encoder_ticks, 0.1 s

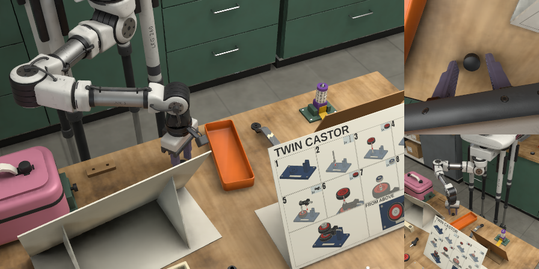R joints 63 94 -93 124 92 -85 32, 642 -6 21, 0 1 -100, 48 -88 -1, 44. Torso joints 587. Base. Camera 1541 -425 1055, -64 34 -69, 50 86 -3
2763,3119,992,3455,3095,1081,2410,44,587,0,0,2048

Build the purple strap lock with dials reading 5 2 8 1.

2762,3114,984,3454,3086,1084,2410,4,587,0,0,2048
